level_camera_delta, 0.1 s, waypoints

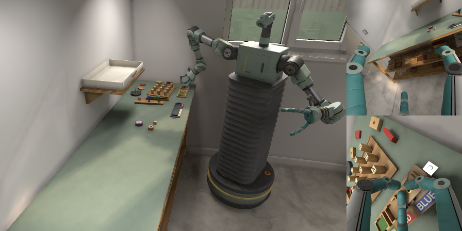R 101 842 2099, -63 77 12, 76 64 -11, 13, tips 0 -16 132, 13 3 131, -14 2 130. L 616 636 1146, -98 17 -6, -7 -4 100, 142, tips 0 82 147, 71 -41 147, -71 -41 147. Base. Camera 875, 1 48 88, 100 -2 0

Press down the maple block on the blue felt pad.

R498500499500500502513t500500500i504512505m495515507 L499499501500500500500 B500499500
